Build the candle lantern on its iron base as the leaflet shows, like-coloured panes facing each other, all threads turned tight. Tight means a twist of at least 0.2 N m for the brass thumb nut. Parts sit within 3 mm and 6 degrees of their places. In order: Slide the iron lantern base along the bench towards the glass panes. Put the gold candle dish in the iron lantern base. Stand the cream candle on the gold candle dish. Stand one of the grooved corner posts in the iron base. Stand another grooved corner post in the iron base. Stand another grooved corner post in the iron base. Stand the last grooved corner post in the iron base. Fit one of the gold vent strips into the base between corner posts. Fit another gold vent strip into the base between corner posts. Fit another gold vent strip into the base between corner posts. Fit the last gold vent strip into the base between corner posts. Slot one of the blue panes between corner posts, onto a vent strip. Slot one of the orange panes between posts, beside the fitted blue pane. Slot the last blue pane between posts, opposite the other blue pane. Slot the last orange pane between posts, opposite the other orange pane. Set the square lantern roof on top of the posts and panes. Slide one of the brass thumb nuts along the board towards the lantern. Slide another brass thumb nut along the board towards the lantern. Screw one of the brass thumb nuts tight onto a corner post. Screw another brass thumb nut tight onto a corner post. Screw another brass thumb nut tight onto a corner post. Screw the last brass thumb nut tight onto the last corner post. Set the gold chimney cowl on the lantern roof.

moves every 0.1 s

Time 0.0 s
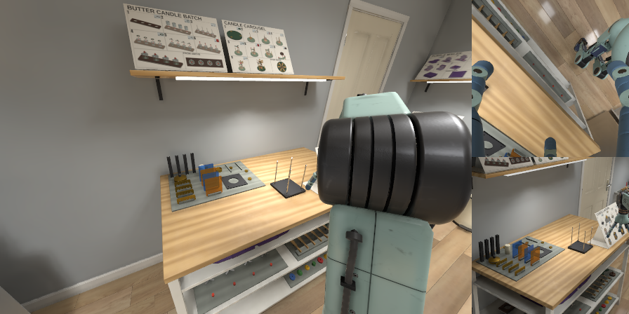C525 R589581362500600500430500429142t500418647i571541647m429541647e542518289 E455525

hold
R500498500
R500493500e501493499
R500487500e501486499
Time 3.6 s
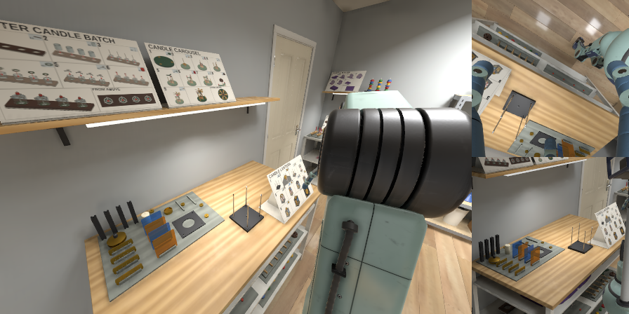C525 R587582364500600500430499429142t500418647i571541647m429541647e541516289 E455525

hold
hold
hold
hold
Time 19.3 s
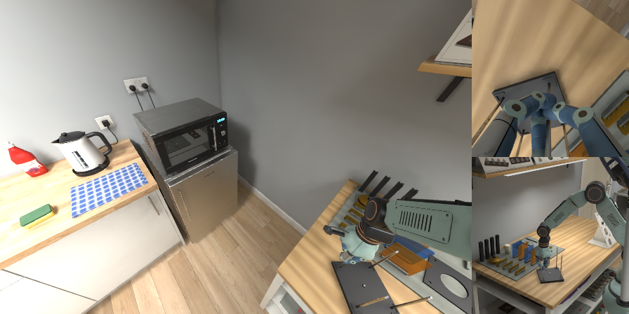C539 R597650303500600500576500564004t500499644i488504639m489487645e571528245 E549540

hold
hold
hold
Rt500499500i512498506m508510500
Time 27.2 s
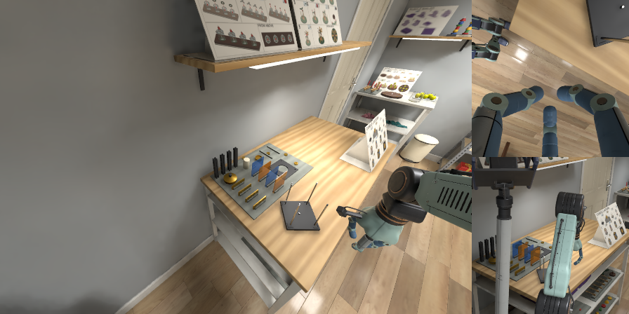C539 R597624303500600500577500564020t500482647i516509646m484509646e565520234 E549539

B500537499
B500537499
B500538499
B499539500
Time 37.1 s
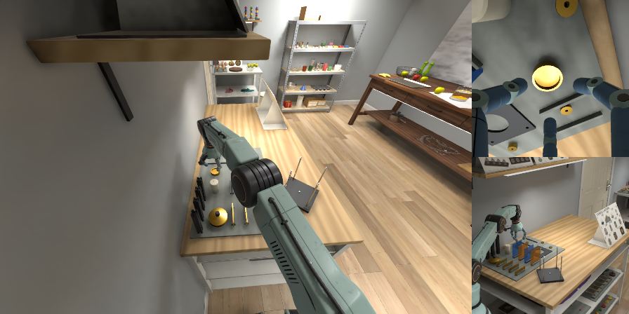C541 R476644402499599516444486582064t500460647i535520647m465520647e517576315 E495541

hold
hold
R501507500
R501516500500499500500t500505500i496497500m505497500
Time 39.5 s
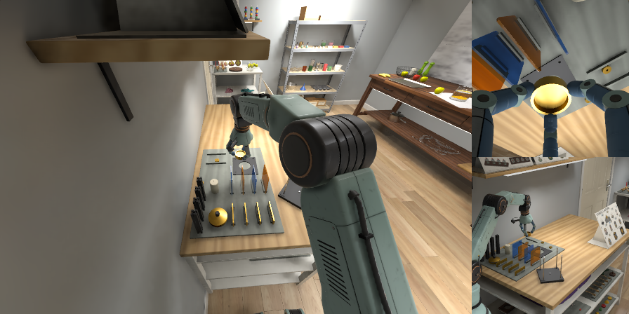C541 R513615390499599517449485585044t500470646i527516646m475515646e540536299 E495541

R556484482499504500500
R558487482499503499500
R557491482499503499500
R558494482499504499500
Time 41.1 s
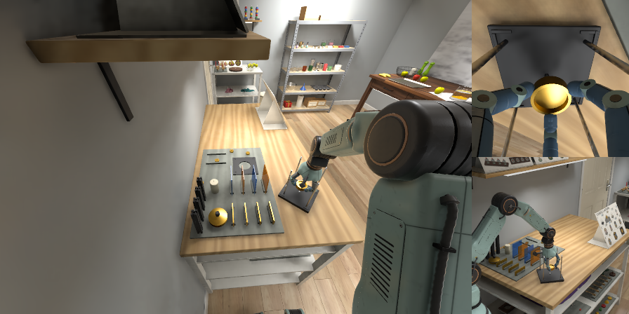C541 R582646369502599516462486591044t500470646i527516646m475515646e566530293 E495541

R500513500
R499504500
hold
Ri483491493m515489494
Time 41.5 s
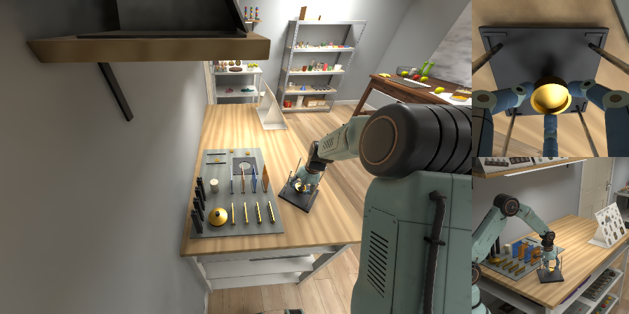C541 R582650369502599516462486591044t500470646i527516646m475515646e566531295 E495541

R501500499500501500500
R501504498498501501500
R501507497496501501500
R500508498
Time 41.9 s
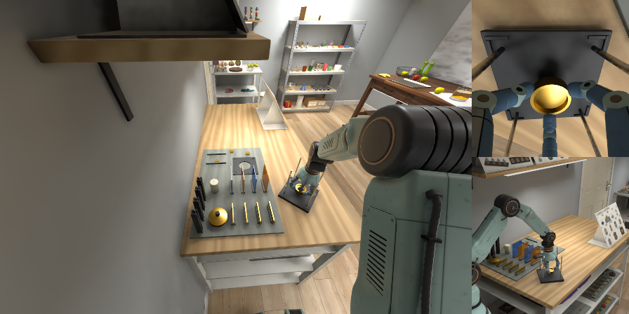C541 R582652368502599513463489592044t500470646i526516646m474514647e567532296 E495541

R500507500m517490493
R500508500
R500507500
R500504500
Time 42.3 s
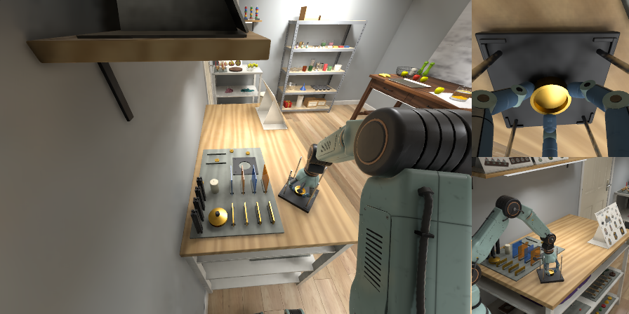C541 R582655368502599512463489592044t500470646i526516646m474514647e567534298 E495541

hold
Ri485489494m517491493
hold
Rt500510497i488492496m513493496
R500500500t500503499i496497499m504497499
R500499500t500499500i500501500m499500500
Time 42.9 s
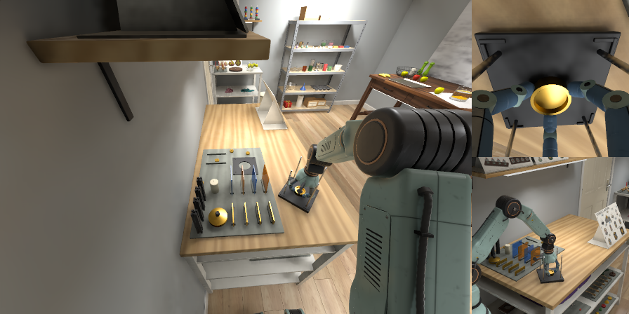C541 R582655368502599512463489592045t500469646i527516646m474514647e567534298 E495541

Rt500497500i502502500m497501500
R500498500t500495500i504503500m496502500
R500489500t500492500i507504500m492505500
R500477500t500494500i505502500m494504500
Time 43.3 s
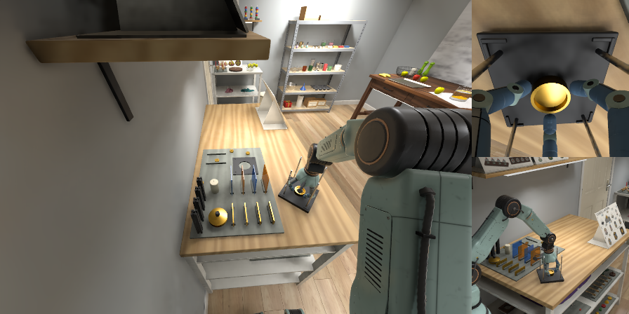C541 R582653368502599512463489592055t500464647i531519646m470517647e567533297 E495541

R500463500t500497500
R500452500
R500445500
R498442500499499500500t500504500i496498500m504498500
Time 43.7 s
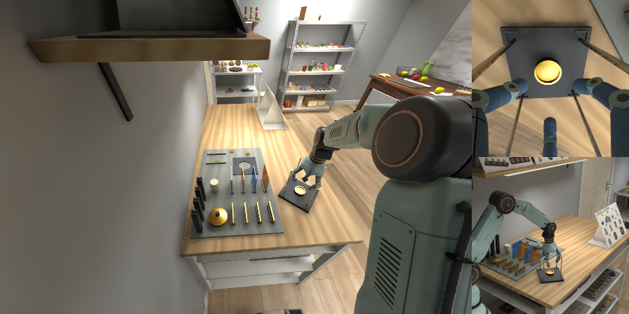C541 R582634368502599513463489592063t500461647i534520646m466519647e565525288 E495541

R490443500499493500500t500504499i495497499m506497498
R479447501499486499500t500504500i497498500m503498500
R464460502498477498500t500505499i495497499m506497498
R451474503497470497500t500499500i500500501m500501500
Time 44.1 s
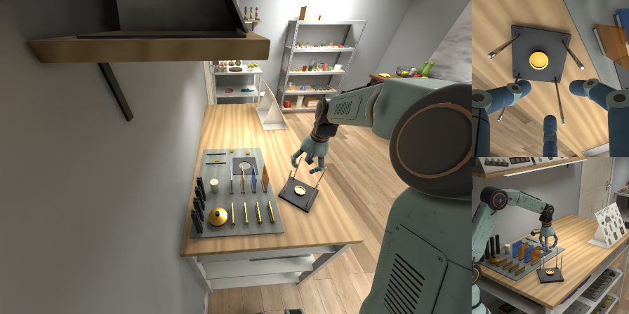C541 R573611368501599512445491583053t500466646i530517646m470517646e561520280 E495541

R444487503497465496500t500499500m499501500
R441495503498462497500
R440502503498462497500
R442506503497463498500
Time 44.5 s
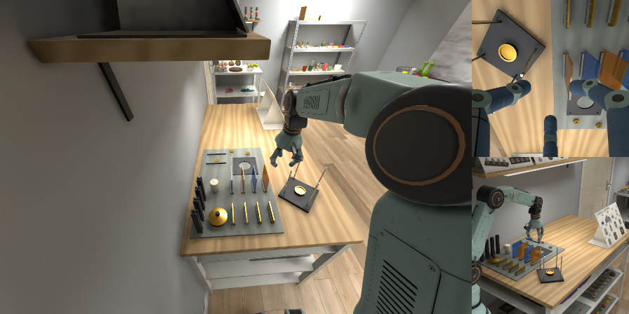C541 R549608370501600509409498542054t500465646i530517647m470518646e554521281 E496541

R441510503497462498500
R440513503498462498500
R442516502498463499500
R443517502498464499500
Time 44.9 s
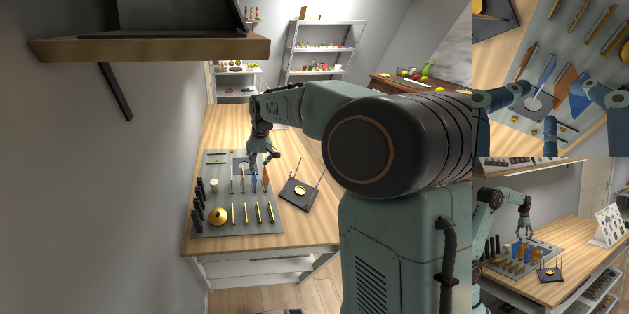C541 R526612370501600506400502494054t500465646i530517647m470518646e545525287 E495541

R443518503498464500500
R444519503498464500500
R445522503498465500500
R447523502498466500500
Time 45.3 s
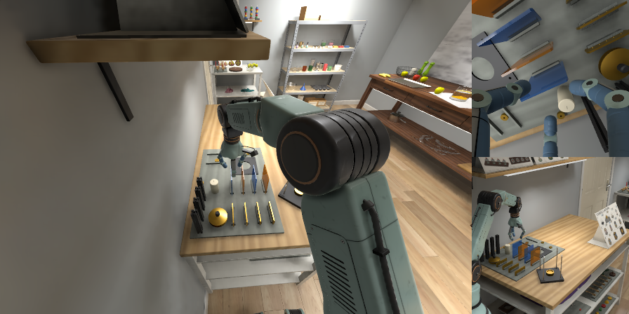C541 R498622371501600502422502437054t500465646i530517647m470518646e534534295 E495541

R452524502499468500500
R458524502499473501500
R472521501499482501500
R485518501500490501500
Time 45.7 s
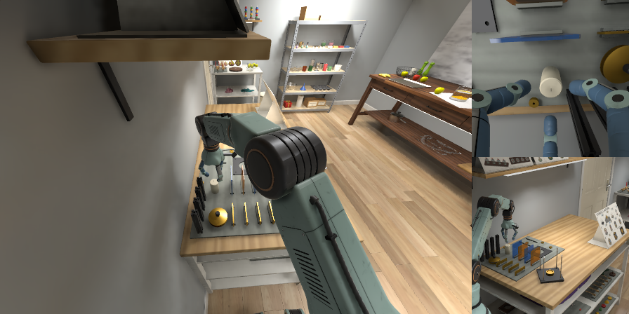C541 R481632372501600499453500412054t500465646i530517647m470518646e524545301 E495541

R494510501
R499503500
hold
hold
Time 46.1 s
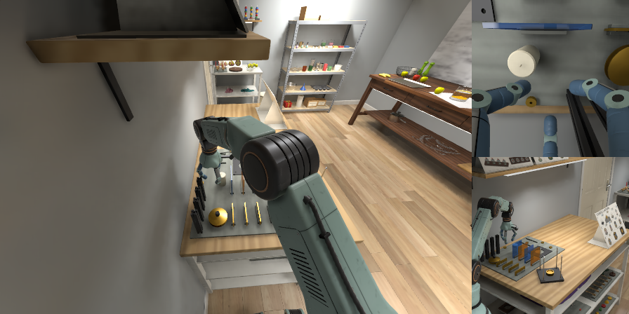C541 R479635372500600500456500410054t500465646i530517647m470518646e523546301 E495541

hold
hold
R506498507500503500500t500501501i497498500m501499501
R512496515500506500500t500504501m503498501
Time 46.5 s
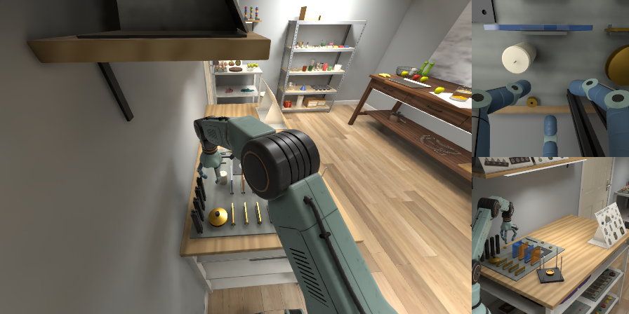C541 R480634373500600500455500411054t500465646i530517647m470518646e523546302 E495541

R517495523500509500500t500504500m504498500
R518495525500511500500i495497499m504498499
R514501519500508500500t500507498i490494497m509495497
R508507510500504500500t500501500i500500499m501500500
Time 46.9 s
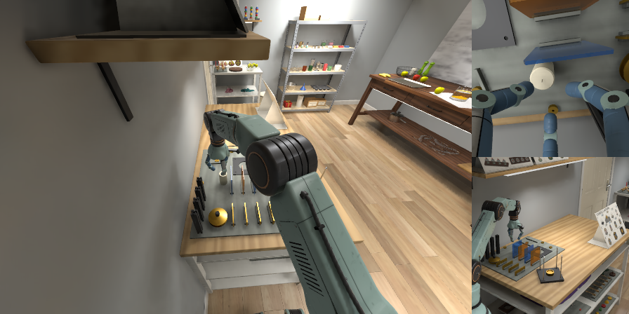C541 R487633382500600500443499418042t500470646i524514646m475515646e525551307 E495541

R503507504i503502501
hold
hold
hold
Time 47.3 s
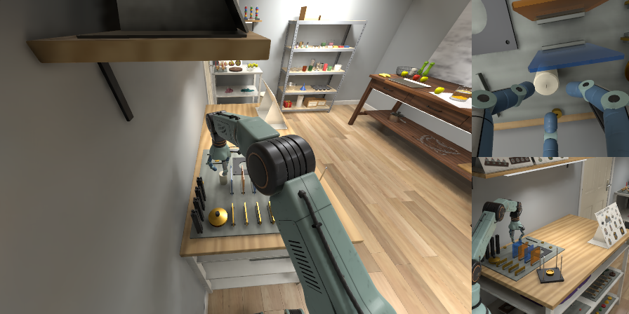C541 R487635383500600500442499418045t500470646i526515647m474515646e525553308 E495541

R502507502500501499500m499500500
R503515504
R503522504
R501523502t500505500i495497500m504498500
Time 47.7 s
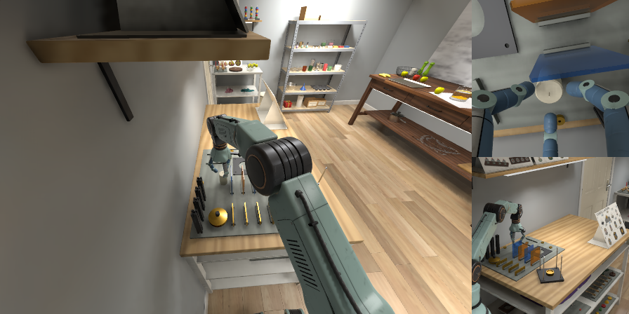C541 R488640385501600499441500419045t500470647i527516647m473515646e525555309 E495541

R501521501
R500515501t500505500i495497500m504498500
R500508500t500505500i495497499m504497500
Rt500502499i495497498m503498499
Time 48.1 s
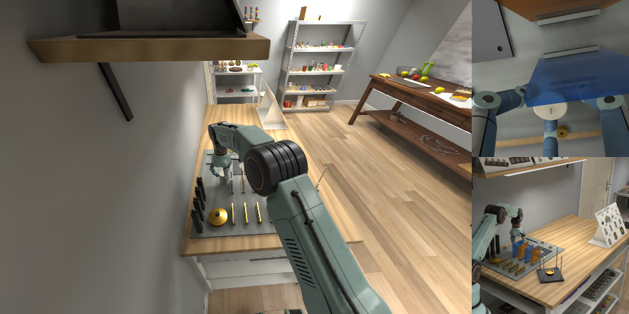C541 R488647385501600499441500419037t500474647i523513647m477514647e525558311 E495541

Rt500507497i489494495m509494496
R500500500t500512495i484491492m515491493
R500489500t500513495i483490492m516491493
R500475500t500511496i486492494m514493494
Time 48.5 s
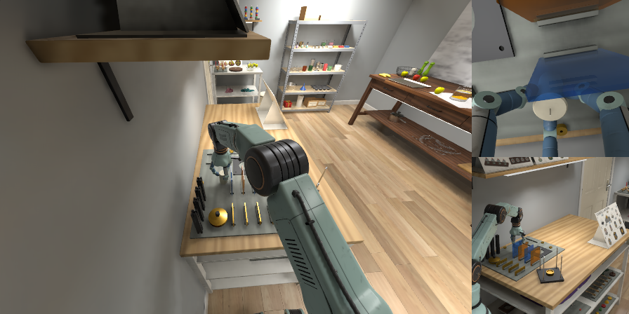C541 R489644385501600499441500419034t500475646i521512646m478513646e525557310 E495541

R500459500t500508497i489493496m511495496
R501448499t500509497i488493495m512494495
R506441498500501500500t500510496i486492494m513493494
R514442497499503500500t500512495i484491492m515492493
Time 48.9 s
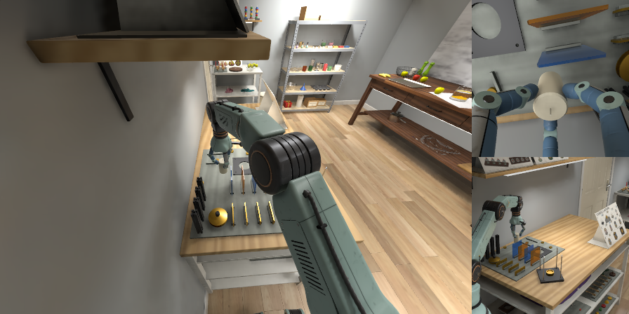C541 R490621384500600500440500420034t500475646i522512647m478513646e527550307 E495541

R527446495500505500500i483491492m516491493
R540455492500507500500
R549463490500509500500
R555469490500509500500
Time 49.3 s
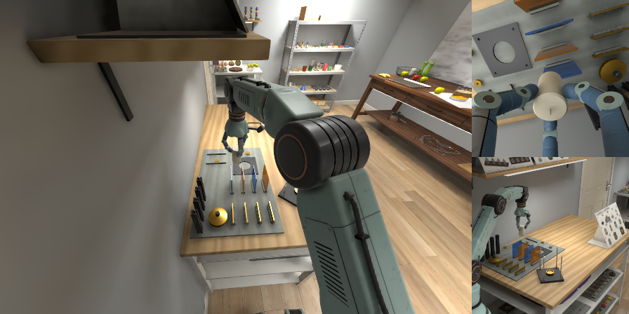C541 R508603381500600500432500427034t500475646i522512646m478513646e536538300 E495541

R556476490499509499500
R558481489499510499500
R559487489500511500500
R561491489500511500500
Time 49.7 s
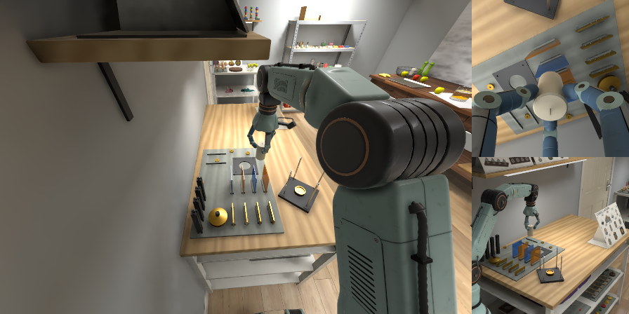C541 R534595376499600500421500438034t500475646i522512646m478513646e548528291 E495541

R561496488500510499500
R561501489500510499500
R561509489500511499500
R559517489500511499500
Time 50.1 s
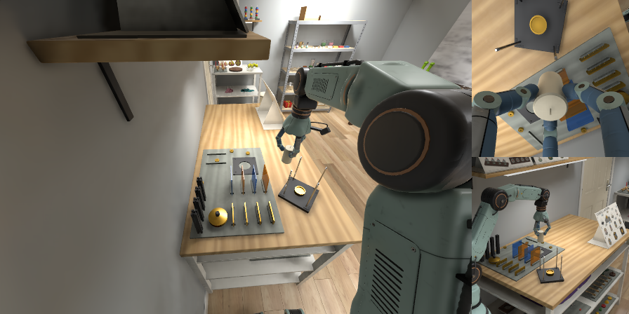C541 R560597371500600501412500452034t500475646i522512646m478513646e557523285 E495541

R554527490500509499500
R548536491500508500500
R536546494500506500500
R527554496500505499500
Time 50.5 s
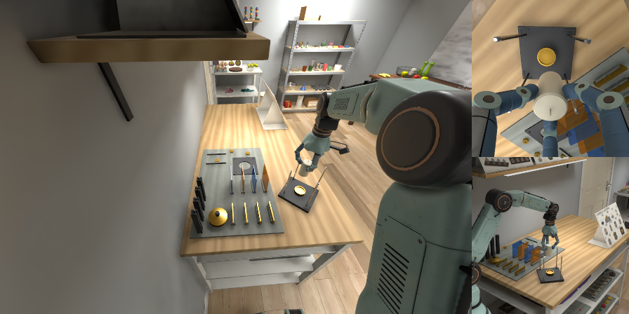C541 R579615368499600501408499462034t500475646i522512646m478513646e563524286 E495541

R514555498
R506553498500501499500
R502540499
R500527500
